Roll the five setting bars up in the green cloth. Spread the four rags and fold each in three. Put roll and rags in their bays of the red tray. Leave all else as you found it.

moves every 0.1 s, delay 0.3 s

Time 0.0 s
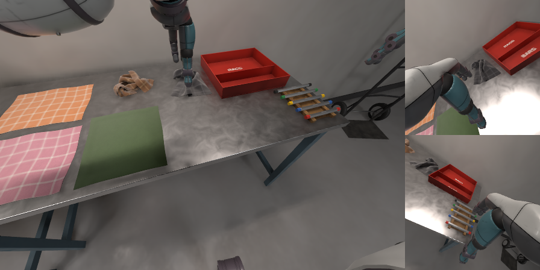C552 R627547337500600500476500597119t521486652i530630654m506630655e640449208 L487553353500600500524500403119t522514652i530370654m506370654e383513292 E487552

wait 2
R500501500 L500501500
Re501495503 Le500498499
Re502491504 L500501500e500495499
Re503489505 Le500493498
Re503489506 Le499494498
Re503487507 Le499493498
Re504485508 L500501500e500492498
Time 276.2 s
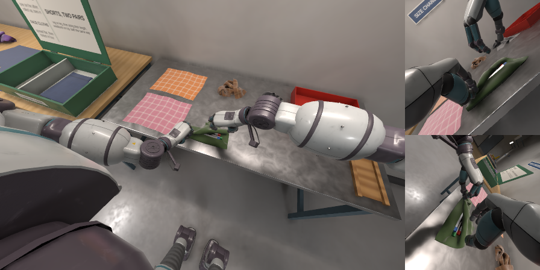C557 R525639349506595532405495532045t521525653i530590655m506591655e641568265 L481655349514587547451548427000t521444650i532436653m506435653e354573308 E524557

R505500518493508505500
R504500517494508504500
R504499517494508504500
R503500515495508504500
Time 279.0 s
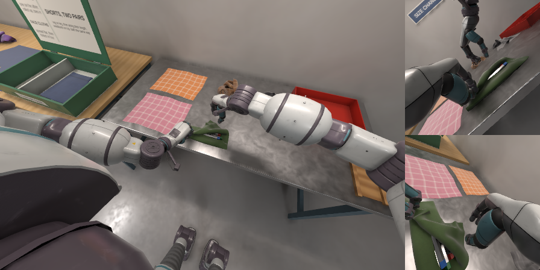C557 R520646372497600504466496594039t521528653i530588655m506588654e623585277 L481655349514587547451548427000t521444650i532436653m506435653e354573308 E524557

R491511502499513499500
R493510502499511499500
R494510502500509499500
R495510501500505499500
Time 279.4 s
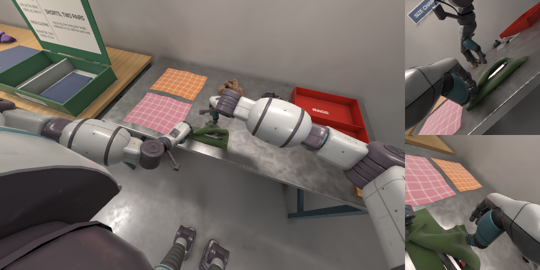C557 R515650373498600503492497600039t521528653i530588655m506588654e615592280 L481655348514587547451548427000t521444650i532436653m506435653e354573308 E524557

R496510500500503499500
R498510500
R498512499
R499512499e498503499
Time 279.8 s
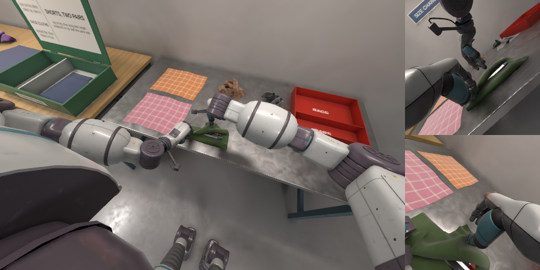C557 R512654374500600502505498600039t521528653i530588655m506588654e609596282 L481655348514587547451548427000t521444650i532436653m506435653e354573308 E524557

R498512499e498503499
R498510500e498503499
R499511499
R500509500
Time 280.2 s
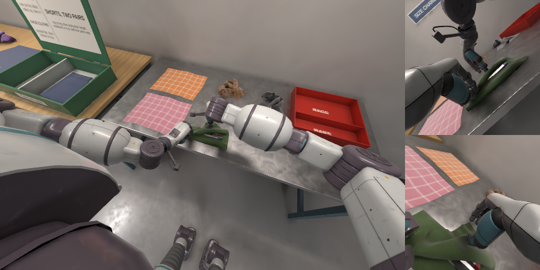C557 R512659373500600502507498600039t521528653i530588655m506588654e607598282 L481655349514587547451548427000t521444650i532436653m506435653e354573308 E524557

R500507500
hold
hold
hold
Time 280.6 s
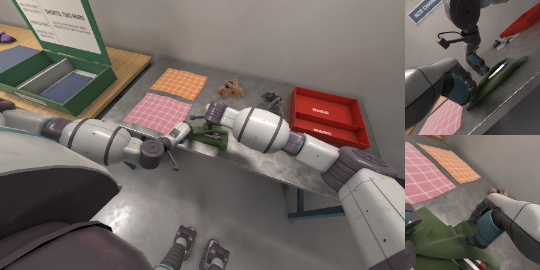C557 R511663373500600502506498600039t521528653i530588655m506588654e607600281 L481655349514587547451548427000t521444650i532436653m506435653e354573308 E524557

R500503499i500498500m500498500
R500503498t501502500i500496499m500499500
Rt501508499i500492498m500497499
R500502498t502514497i500489497m500495498
R500502498t502515497i500491498
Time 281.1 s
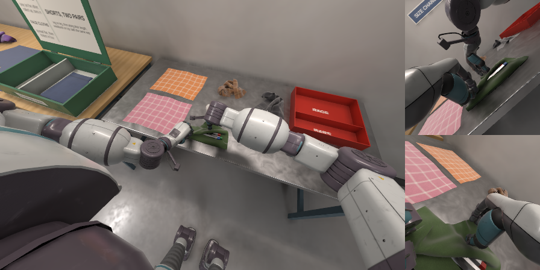C557 R511664373500600502506498600038t521529653i530587655m506587654e606600281 L481655349514587547451548427000t521444650i532436653m506435653e354573308 E524557

R500502498t501512497i500493499m500495499
R500501498
R500500497t500504499i500497499m500497500
R500500497t500503500i500497500m500497500
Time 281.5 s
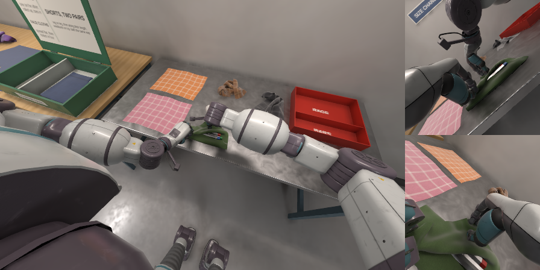C557 R511664372500600502506498600017t523542650i530576652m506582653e607601281 L481655348514587547451548427000t521444650i532436653m506435653e354573308 E524557

R500500498t500503500i500497500m500497500
R500500498t500503500i500497500m500497500
R499500498t500503500i499497500m500497500
R499501497t500503500i499497500m500497500
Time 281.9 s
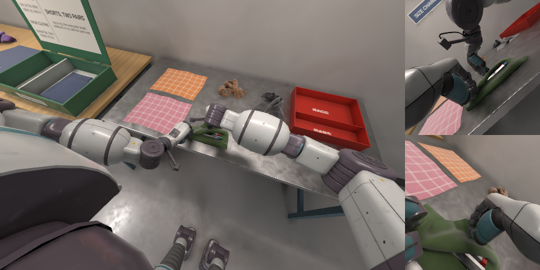C557 R511664372500600503506497600008t523547649i530572652m506579653e607601280 L481655349514587547451548427000t521444650i532436653m506435653e354573308 E524557

R499500497501500500500t500503500i500497500m500497500
R500500498t500504499i500496499m500497500
R500501498t500504499i500496499m500497500
R500500498m500497500
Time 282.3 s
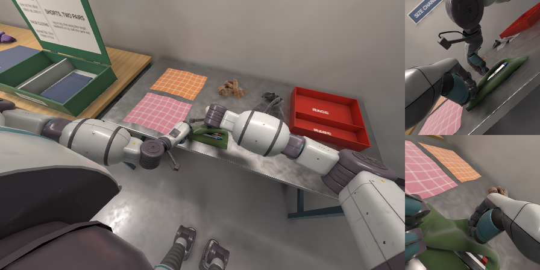C557 R511664371500600503506497600001t523551649i529569652m506575653e607601280 L481655349514587547451548427000t521444650i532436653m506435653e354573308 E524557

R500500498t500504499i500496499
R500500498m500498499
Rt500505499i500496499m500498500
Ri500495499
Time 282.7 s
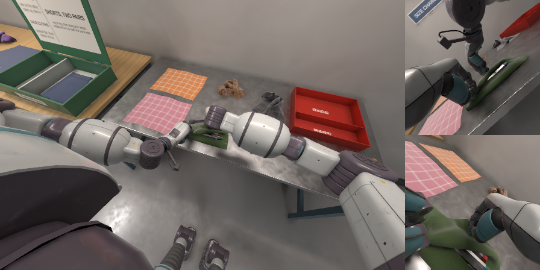C557 R511664370500600503506497600000t523552649i529567652m506571653e608602279 L481655349514587547451548427000t521444650i532436653m506435653e354573308 E524557

R500501500m500498500
Rt501506498i500494498
Ri500494498m500498499
hold
hold
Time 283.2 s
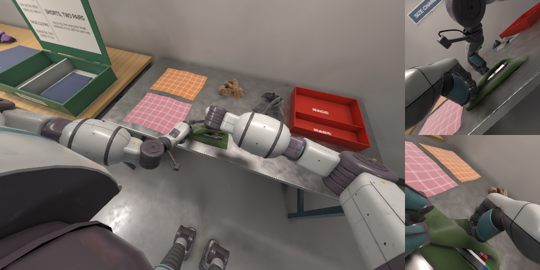C557 R511664369500600504506496600000t522552650i530567653m506569653e608602279 L481655349514587547451548427000t521444650i532436653m506435653e354573308 E524557

R500498500m500499500
R501496499
R501493500
R502491499i499494498e503493503
R502489499
R502490499t501507498
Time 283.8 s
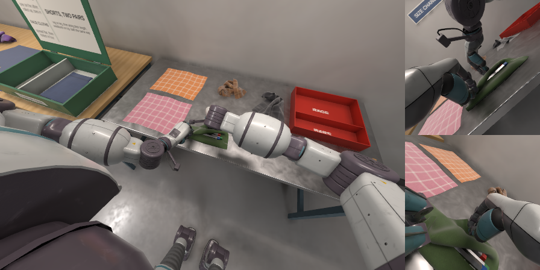C557 R511663369500600503506497600000t522552650i530567653m506567652e608602279 L481655348514587547451548427000t521444650i532436653m506435653e354573308 E524557

R503489498
R504488498501500500500t499492503i501503501m500503502
R506486497502500500500t499495503i501499501m500500502
R507486495502500499500t499497503m500499502
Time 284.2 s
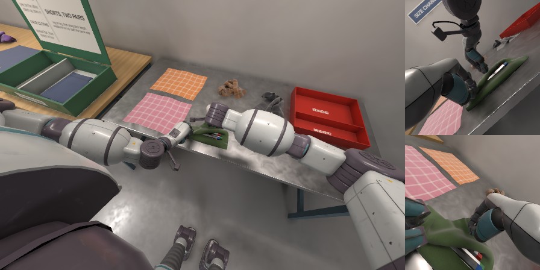C557 R512659369500600504506496600000t522553650i529567653m506567652e610599279 L481655349514587547451548427000t521444650i532436653m506435653e354573308 E524557

R508485494502500499500t500502501i500497501m500497501e510492497
R509485493503500499500t500504500i500497500m500496500e511492496
R509486493503500499500t501506498i499496499m500498499e511493495
R505492495t502512496i499491497m500496498
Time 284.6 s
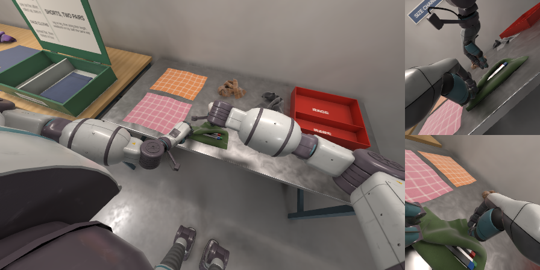C557 R514653367501600506506494600000t521548653i530566654m506567654e613598278 L481655349514587547451548427000t521444650i532436653m506435653e354573308 E524557

Rt502514495i499490496m500496498
Rt501506498i500495498m500499500
Rt501502500i500498499m500501501
Rt501501500
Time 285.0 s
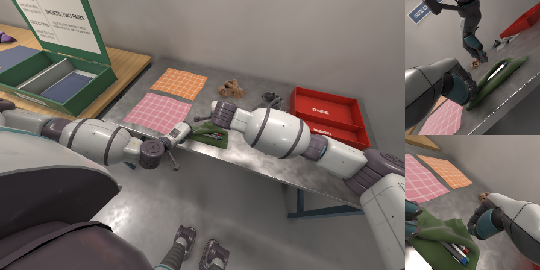C557 R517648365502600510506490599000t521551653i530565655m506564653e617595276 L481655349514587547451548427000t521444650i532436653m506435653e354573308 E524557

Rt504502499i501504501m500502501
Rt529514495i503536504m499514506
Rt552531482i505577493m498564508
R500500500t556547464i506597471m499597492
Rt532556451i505576463m502599472
